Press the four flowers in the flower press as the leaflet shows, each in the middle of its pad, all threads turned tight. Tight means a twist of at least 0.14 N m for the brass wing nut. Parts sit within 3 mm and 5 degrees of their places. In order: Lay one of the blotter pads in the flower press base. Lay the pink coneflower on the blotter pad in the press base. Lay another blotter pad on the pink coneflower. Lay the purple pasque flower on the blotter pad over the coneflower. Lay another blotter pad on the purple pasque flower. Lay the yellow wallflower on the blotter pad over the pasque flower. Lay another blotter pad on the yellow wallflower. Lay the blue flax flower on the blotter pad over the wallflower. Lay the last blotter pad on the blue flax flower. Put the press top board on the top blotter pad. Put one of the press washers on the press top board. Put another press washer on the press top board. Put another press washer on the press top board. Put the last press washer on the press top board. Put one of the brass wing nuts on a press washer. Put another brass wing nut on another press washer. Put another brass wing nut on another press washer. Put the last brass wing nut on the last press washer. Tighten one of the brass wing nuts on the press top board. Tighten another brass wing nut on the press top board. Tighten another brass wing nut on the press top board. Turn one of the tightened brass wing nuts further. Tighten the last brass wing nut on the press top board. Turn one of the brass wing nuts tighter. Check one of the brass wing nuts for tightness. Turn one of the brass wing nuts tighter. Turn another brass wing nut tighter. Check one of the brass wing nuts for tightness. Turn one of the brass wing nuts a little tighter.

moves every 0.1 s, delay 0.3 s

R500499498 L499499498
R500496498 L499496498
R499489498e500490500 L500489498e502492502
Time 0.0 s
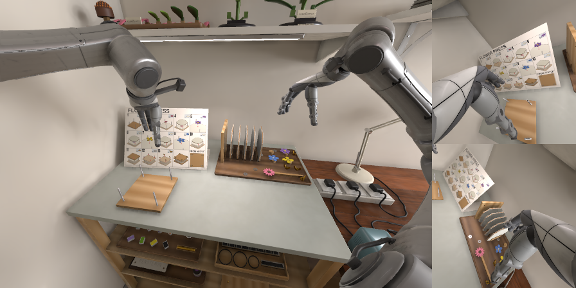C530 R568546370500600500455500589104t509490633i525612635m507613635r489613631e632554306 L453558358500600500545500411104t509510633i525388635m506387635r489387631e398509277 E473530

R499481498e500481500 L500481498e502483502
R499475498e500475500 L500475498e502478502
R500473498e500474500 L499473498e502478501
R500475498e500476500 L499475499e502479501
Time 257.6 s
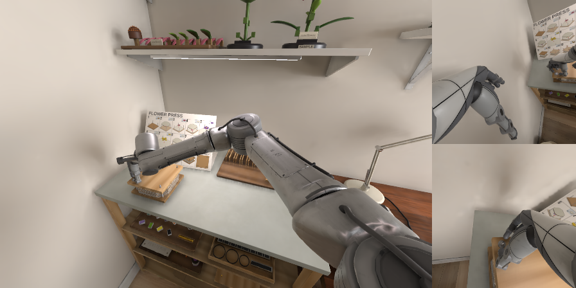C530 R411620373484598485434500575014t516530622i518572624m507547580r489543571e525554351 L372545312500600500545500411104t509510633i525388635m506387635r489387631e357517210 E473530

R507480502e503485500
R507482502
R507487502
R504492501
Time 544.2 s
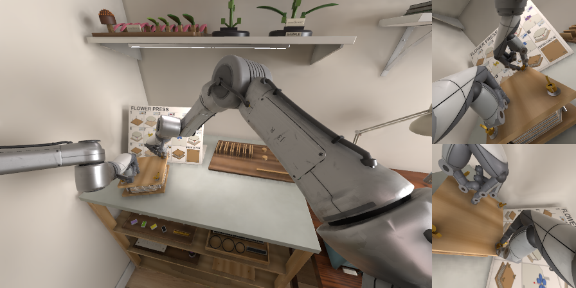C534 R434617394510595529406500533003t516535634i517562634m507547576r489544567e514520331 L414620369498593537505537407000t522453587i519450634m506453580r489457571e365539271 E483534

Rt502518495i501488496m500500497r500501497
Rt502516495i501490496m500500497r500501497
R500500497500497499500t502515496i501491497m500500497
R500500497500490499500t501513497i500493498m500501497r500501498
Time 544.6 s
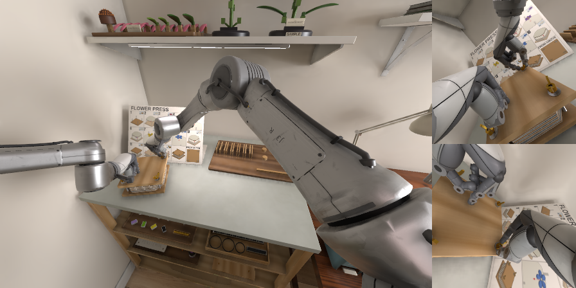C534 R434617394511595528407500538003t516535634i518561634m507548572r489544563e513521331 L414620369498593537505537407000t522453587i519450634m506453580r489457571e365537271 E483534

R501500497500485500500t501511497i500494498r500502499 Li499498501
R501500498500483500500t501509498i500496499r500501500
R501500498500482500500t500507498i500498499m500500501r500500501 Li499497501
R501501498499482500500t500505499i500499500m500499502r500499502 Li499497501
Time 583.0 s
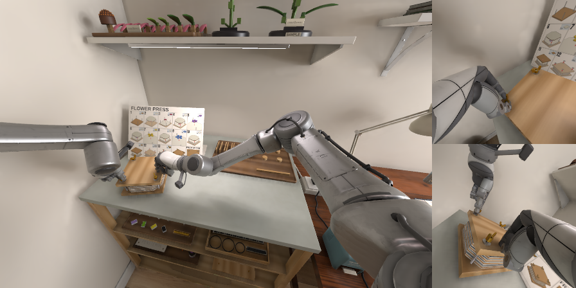C534 R438621371448581527428442537000t522548587i518553635m506547580r489543571e561558345 L403617357511595528593500463003t516463634i517435635m507452575r489456566e373525277 E483534

Ri502489495 L499499500500516500500t502484495i503517495m500500497r500499498
Lt502479494i503520494m500500497
L501499502t502479493i503518494m500499498r500499498
Lt502480494i502514495m500499498
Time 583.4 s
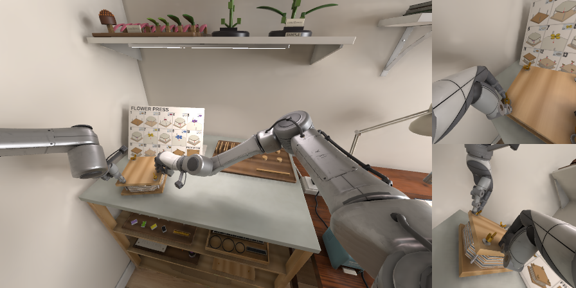C534 R438621371448581527428442537000t522548587i518552634m506547580r489543571e561558346 L403617357518595524581500442010t515469635i517433636m507452571r489455563e368525271 E483534

Lt502482495i502512496r500499499
Ri501491496 Lt502483495i502511496
Lt502483495
L502498502500504499500t502483496
L502498502500512499500t502481495i502513496
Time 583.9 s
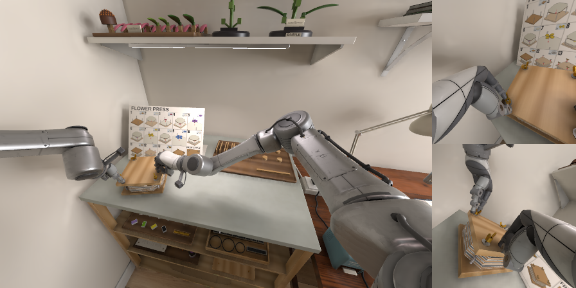C534 R438620371448581527428442537000t522548587i519551634m506547580r489543571e561558346 L403617357519595524578500438009t515468635i517436635m507451568r489454561e367526269 E483534

L501498502501514500500t502479494i502515495
L502498502t502480494
L503498502500503499500t502481494i502514495
L504498502500501499500t502483495i502512496
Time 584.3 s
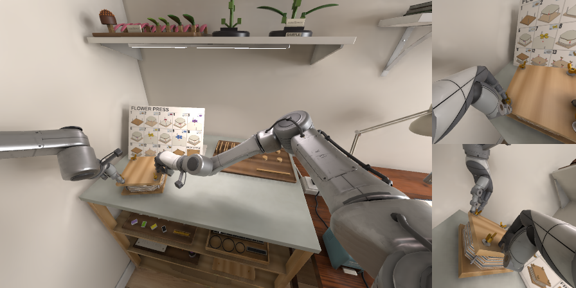C534 R438620371448581527428442537000t522548587i519551634m506547580r489543571e561558346 L403617357521595522572500430008t515468635i517435635m507451568r489454561e366526268 E483534

Lt502484495i502511496
Lt502484496i502511497
Lt502485496
Lt502484496
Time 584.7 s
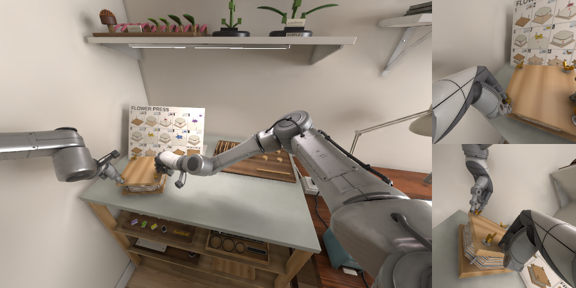C534 R438620371448581527428442537000t522548587i519551634m506547580r489543571e561558346 L402617357522595521568500427007t516467635i517436635m507451568r489454561e365526266 E483534

L504498502500503499500t502486496i502510497
L504498503500510499500t501488497i501508498e500499499
L503498503500513500500t501490497i501507498
L504498503500509500500i501506498m500500501
L505498502500504499500t501492498m500501502r500501501
Lt501492498i501506498m500501503r500501502
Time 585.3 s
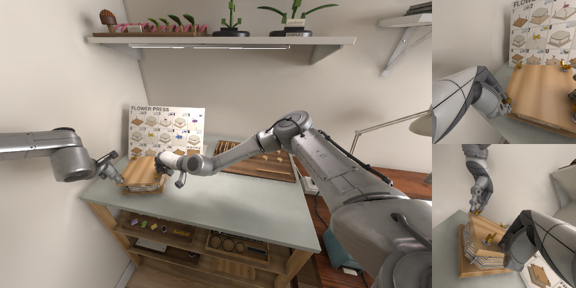C534 R438620371448581527428442537000t522548587i519551634m506547580r489543571e561558346 L402617357524595520564500423007t516467635i517436635m507451568r489454561e364525265 E483534

Lt501489497i502510497m500500501
Lt501488497i502511497r500499500
Lt501489497m500499499r500499499
L506499502500503500500t500493498i501509497m500500499r500499498
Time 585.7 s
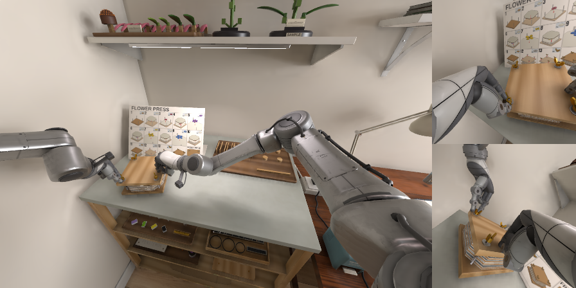C534 R438620371448581527428442537000t522548587i519551634m506547580r489543571e562557346 L402617357525595518558500418003t516463634i517436635m507452569r489454561e364525264 E483534

L506499502500509500500t500496499i501507498
L506499503500513499500t500498500i501505499r500501500
L506498503501510499500t499500500i501503499m500500502r500501502
L506498502m500501503r500501503
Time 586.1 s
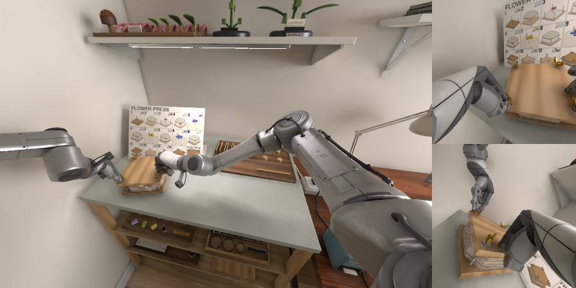C534 R438620371448581527428442537000t522548587i519551634m506547580r489543571e562557346 L402617357525595517556500417000t517459633i517437635m507451569r489453561e364525263 E483534

Lm499501504r500501504
Lt499501500i500502500m499501504r500501504
L507499502500503499500m500500504r500501504
L507499502500510499500t499502500i500500501m500500504r500501503
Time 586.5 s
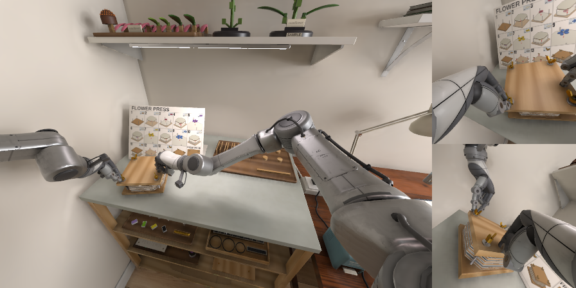C534 R438620371449581527428442537000t522548587i519550633m506547580r489543571e562557346 L402617357527595514546500411000t517459633i517437635m507452570r489454562e363525262 E483534

L507499502500514499500t500503501i500499500m500500506r500501505
L507499503500510499500i500499500
L508499503501505499500
Lt500501500
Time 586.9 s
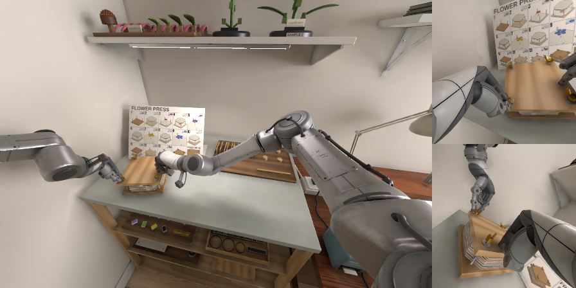C534 R438620371449581527428442537000t522548587i519550633m506547580r489543571e562557346 L402617357528595512541500409000t517460634i517437636m507453575r489456567e362526261 E483534

Li500498500m500500501
L508499502500503499500
L508499502499510500500
L508499502500515500500i500498501
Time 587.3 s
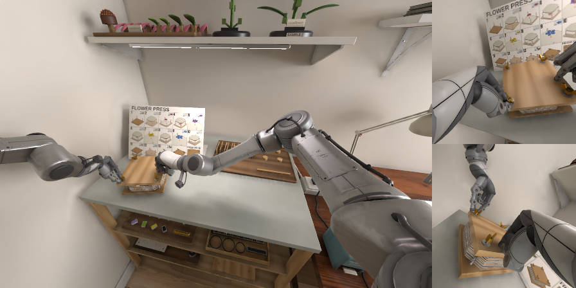C534 R438620371449581527428442537000t522548587i519550633m506547580r489543571e562557346 L402617357529595510533500406002t516463634i517437635m507453580r489457571e362526260 E483534

L508499503e497512501
Ri501492497 Le500506503
L510499502500502499500
Ri502491496 Li500497501
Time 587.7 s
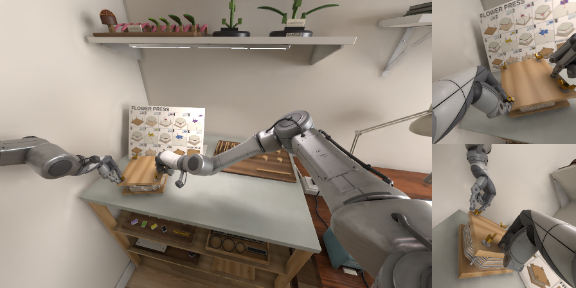C534 R438620371449581527428442537000t522548587i519550633m506547580r489543571e562557346 L402617357529595507523500403002t516463634i517436635m507453581r489456571e360529259 E483534

Ri502489495
Li500497501
hold
Ri501488494 Li500496500
